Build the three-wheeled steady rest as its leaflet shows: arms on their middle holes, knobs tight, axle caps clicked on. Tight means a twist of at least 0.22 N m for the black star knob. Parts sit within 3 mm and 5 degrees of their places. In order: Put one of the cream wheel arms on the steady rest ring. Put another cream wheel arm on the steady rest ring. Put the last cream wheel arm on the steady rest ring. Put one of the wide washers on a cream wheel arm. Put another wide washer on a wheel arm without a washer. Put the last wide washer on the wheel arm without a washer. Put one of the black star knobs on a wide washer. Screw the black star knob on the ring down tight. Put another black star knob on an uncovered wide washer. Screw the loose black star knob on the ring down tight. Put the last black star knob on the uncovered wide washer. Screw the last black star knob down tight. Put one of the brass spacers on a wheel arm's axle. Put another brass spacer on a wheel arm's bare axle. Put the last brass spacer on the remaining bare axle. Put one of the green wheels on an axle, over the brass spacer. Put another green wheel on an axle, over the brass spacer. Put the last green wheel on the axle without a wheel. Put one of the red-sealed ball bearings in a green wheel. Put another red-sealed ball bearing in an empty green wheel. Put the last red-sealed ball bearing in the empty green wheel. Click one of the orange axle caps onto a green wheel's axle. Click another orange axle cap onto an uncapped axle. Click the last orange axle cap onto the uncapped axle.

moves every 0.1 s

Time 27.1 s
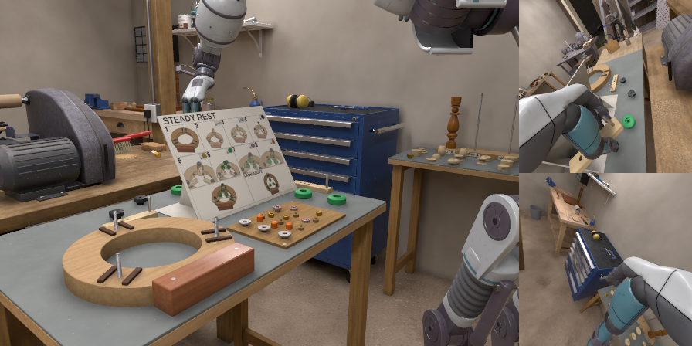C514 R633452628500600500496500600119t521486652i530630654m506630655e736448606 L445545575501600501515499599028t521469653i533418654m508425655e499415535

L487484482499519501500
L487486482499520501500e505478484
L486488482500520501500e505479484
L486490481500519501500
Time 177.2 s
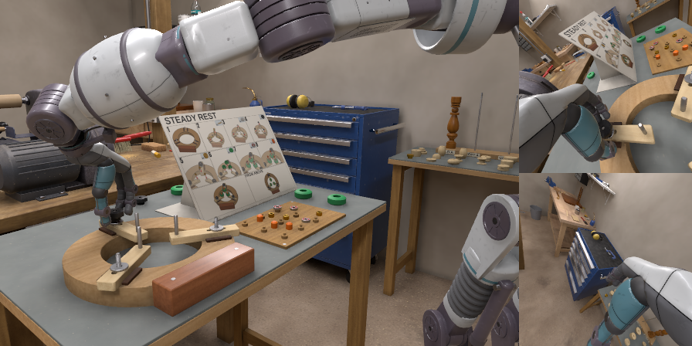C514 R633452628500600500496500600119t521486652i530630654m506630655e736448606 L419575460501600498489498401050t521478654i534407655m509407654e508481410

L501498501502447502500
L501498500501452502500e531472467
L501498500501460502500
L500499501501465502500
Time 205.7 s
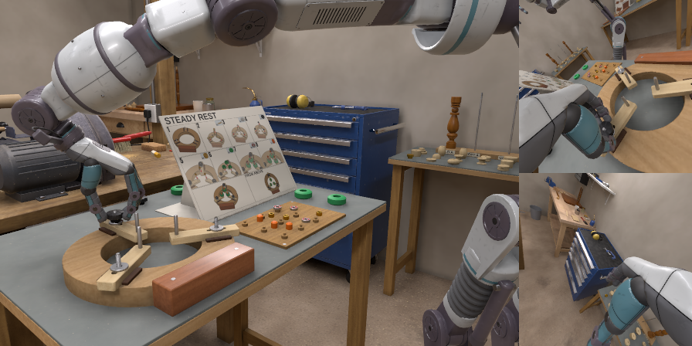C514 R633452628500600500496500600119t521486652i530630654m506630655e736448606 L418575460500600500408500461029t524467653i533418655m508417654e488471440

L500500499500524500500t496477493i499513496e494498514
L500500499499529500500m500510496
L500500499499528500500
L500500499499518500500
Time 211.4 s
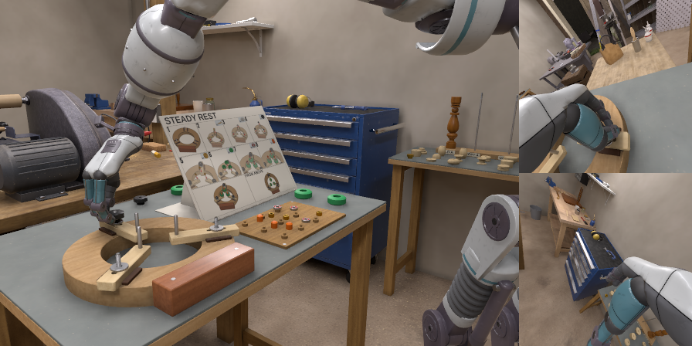C514 R632452628500600500496500600119t521486652i530630654m506630655e736448606 L416576459500600499522500598005t541453650i534430653m509423653e493447433

Lt484529504i500480502m500486501
Lt481532503i499486500m500487501
Lt480523500
Lt487508498
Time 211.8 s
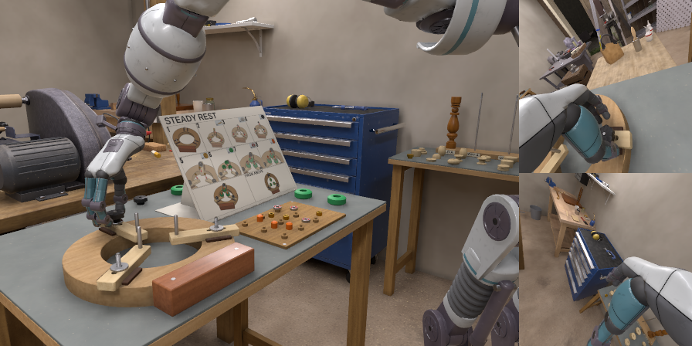C514 R633452628500600500496500600119t521486652i530630654m506630655e736448606 L418575459500600500522500598058t523485654i534407655m509406655e493447432

Lt497496499
Lt502492500
Lt504493501
L501500502
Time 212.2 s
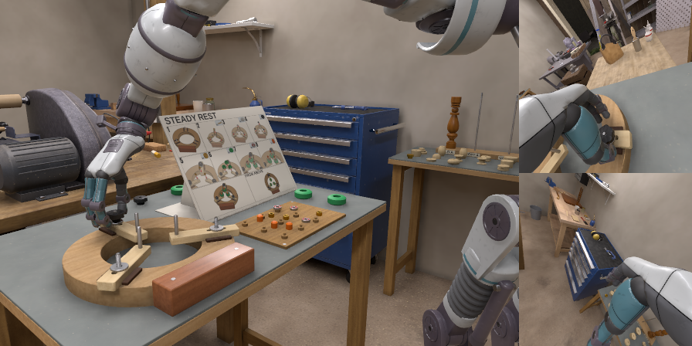C514 R632452628500600500496500600119t521486652i530630654m506630655e736448606 L417575459500600500522500598055t520481653i534405654m509405655e493447432

L502500503
L502500504
L501501504
L501501503
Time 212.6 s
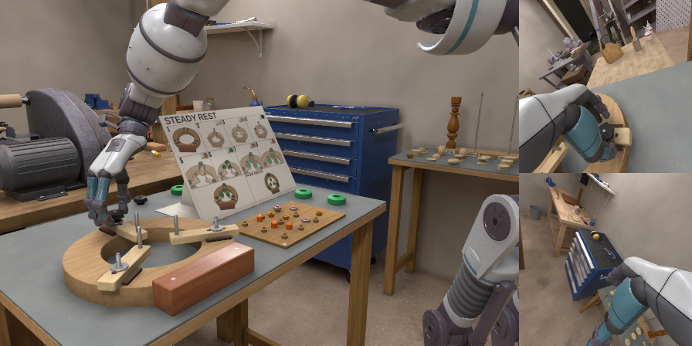C514 R633452628500600500496500600119t521486652i530630654m506630655e736448606 L418575460500600500522500598054t521480653i534405654m509405655e493447433

hold
hold
Lt500499500i500501500m500502500
L500500501t500495500i500505500m500505500
Lm500505500
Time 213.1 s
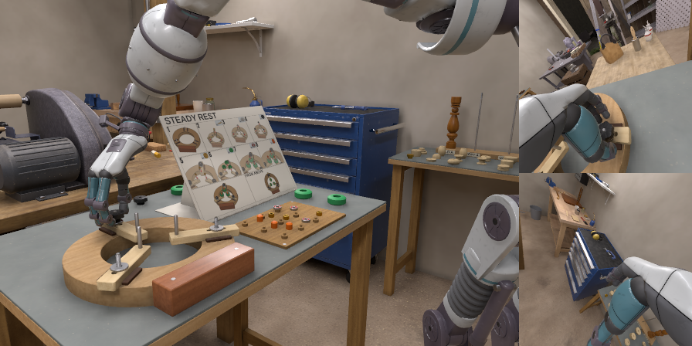C514 R633452628500600500496500600119t521486652i530630654m506630655e736448606 L418576461500600500522500598053t521479653i534406654m509406655e493447433

Lt500495500i500505500m500505500
Lt500496500i500505500m500505500
Lt500496500i500505500m500505500
Lt500496500i500505500m500505500
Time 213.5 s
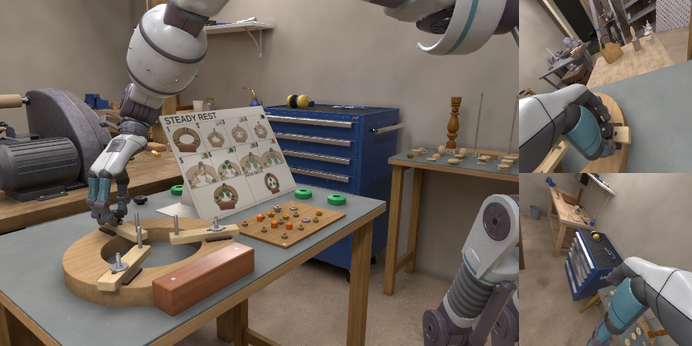C514 R633452628500600500496500600119t521486652i530630654m506630655e736448606 L418576461500600500522500598039t521473653i534413654m509413655e492447433

Lt500495500i500505500m500505500
Lt500495500i500504500m500505500
Lt500501500i500505500m500501500
Lt501490498i499504499m500505498
Lt502480495i499508498m500509496
Lt502475493i498509497m500511495
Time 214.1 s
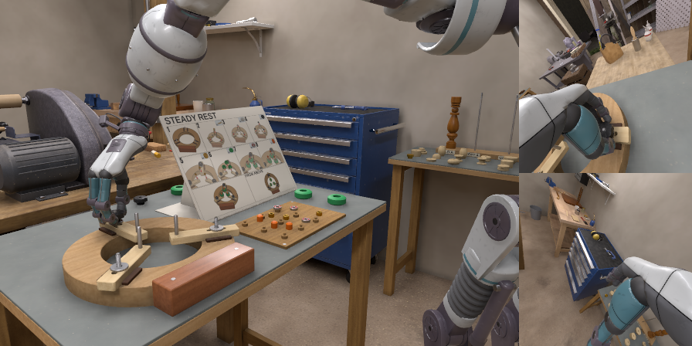C514 R633452628500600500496500600119t521486652i530630654m506630655e736448606 L418576461500600500522500598033t521471653i534418655m509417655e492447433

Lt501481495i499507498m500509497
Lt501480495i499509498m499510497
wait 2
L500500499500517500500e506493490
L501500499500531500500
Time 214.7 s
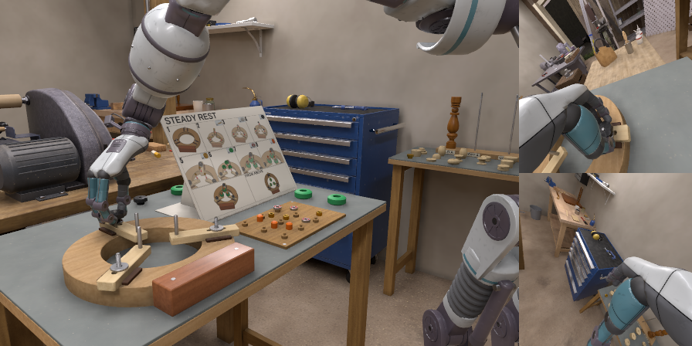C514 R632452628500600500496500600119t521486652i530630654m506630655e736448606 L418576461501600500536500593030t523469653i534419655m508418654e493446432

L501499499500524501500t501479495
Lt498476494i498510497m501510497
Lt496474492i498512496m501510496
Lt495473492i498514496m500511496
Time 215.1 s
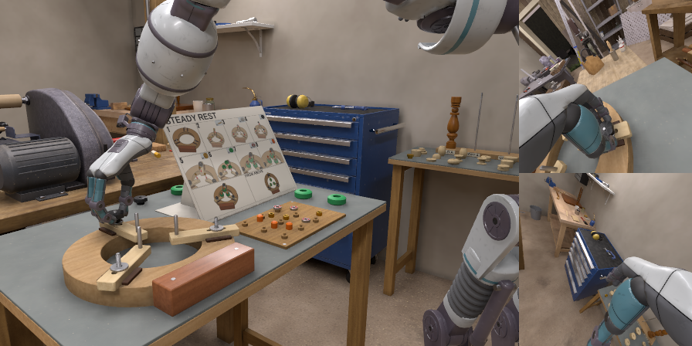C514 R633452628500600500496500600119t521486652i530630654m506630655e736448606 L419576461500600500549500587029t527468653i533418655m508419654e495443429

L499500500500502500500t494473492
L499500500500509500500e505498493
L499500500500516500500
L499500500500513500500
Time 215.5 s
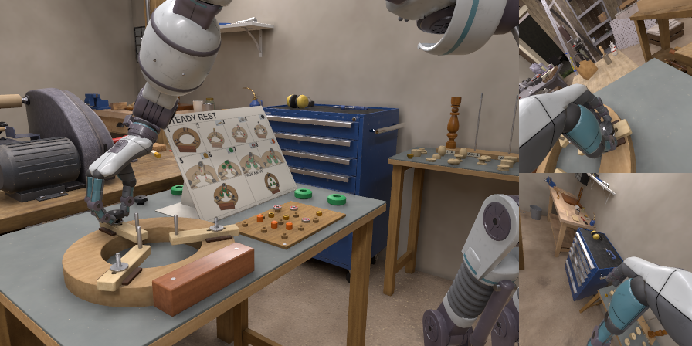C514 R633452628500600500496500600119t521486652i530630654m506630655e736448606 L419576461500600499558500582028t527468653i533418655m507420654e496442427

Lt492474492
hold
hold
Lt495487497i499507498m501505498
Lt501500500i500500501m500501500
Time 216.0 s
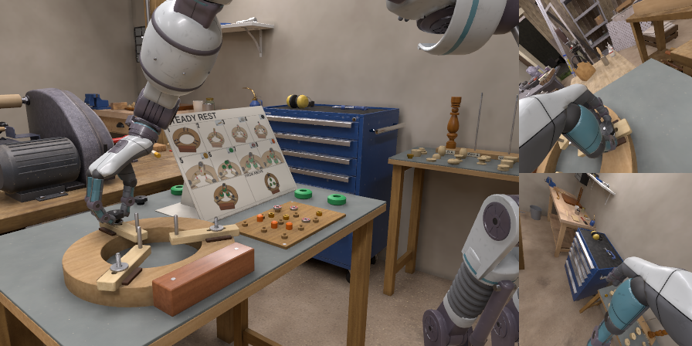C514 R633452628500600500496500600119t521486652i530630654m506630655e736448606 L419576461500600499561500579028t527468653i533418655m507421654e497441427

Lt500501500i500499500m500499500
hold
Lt499500500i500499500m500499500
L499500501t499500500i500499500m500499500
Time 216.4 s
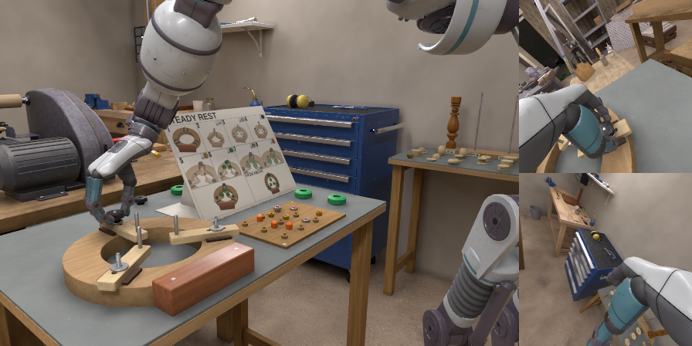C514 R633452628500600500496500600119t521486652i530630654m506630655e736448606 L419576461500600499562500579032t528470654i533416655m507419654e497441427

Lt499504500i500495500m500495500
Lt496508499i500493499m501489499
Lt495507499m502488499
Lt495502500m502493500
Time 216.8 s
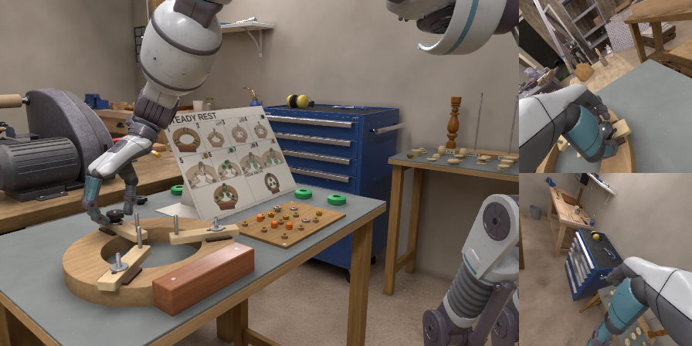C514 R633452628500600500496500600119t521486652i530630654m506630655e736448606 L419576461500600500562500578048t524477653i533409654m508408654e497441427

Lm501499500
hold
L500498500m500502500
L500495500
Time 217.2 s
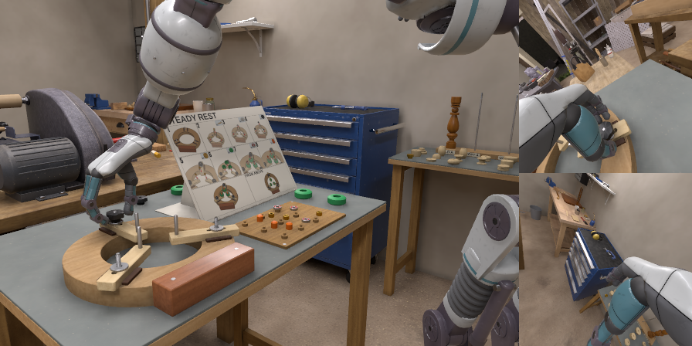C514 R633452628500600500496500600119t521486652i530630654m506630655e736448606 L419575461500600500562500578047t522476653i533409654m509408654e497441427

L500490500t499503500i500496501m500497501
L500485499
L500479501i500497500e508492491
L500473503501498500500e509491490
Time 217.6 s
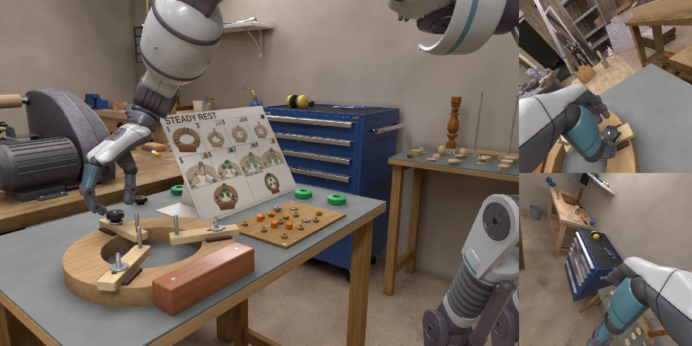C514 R633452628500600500496500600119t521486652i530630654m506630655e736448606 L419568461500600500562500579053t521479653i533405655m509405655e499438424

L499469510501494500500t500501500e505492495
L497470518500490500500e498495505
L495476526500486499500e490502515
L492486532500483499500e483510523
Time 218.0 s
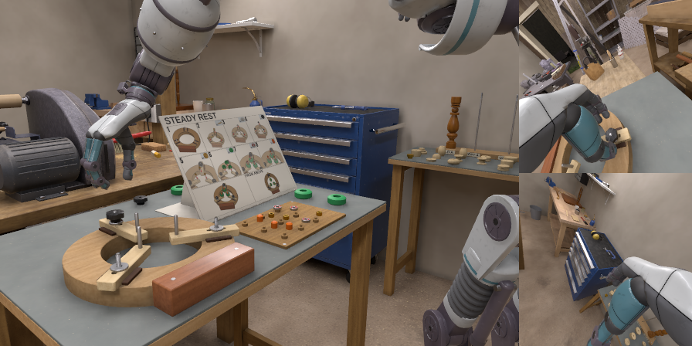C514 R633452628500600500496500600119t521486652i530630654m506630655e736448606 L417556469500600501548500588053t521479653i533405655m509405655e499436425

L490495536500481499500e478516530
L489502537499481499500e476520536
L489507537499481500500e476523540
L488510538500481500500e477525542
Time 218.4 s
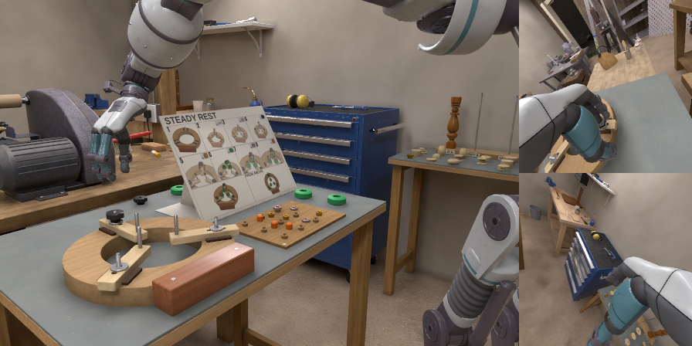C514 R632452628500600500496500600119t521486652i530630654m506630655e736448606 L413557484500600500521500598053t521479653i533405655m509405655e490444439

L487514538500482500500e479525544
L486517540500482500500e480526549
L487520542499482500500e482528554
L488522545499482500500
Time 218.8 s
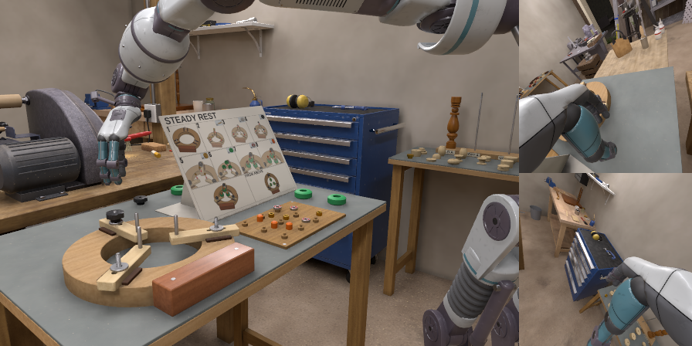C514 R633452628500600501496499600119t521486652i530630654m506630655e736448606 L408565501500600500494500600053t521479653i533405655m509405655e482455459

L492522548500484500500
L498520550500487500500
L504518548500492500500
L509516544
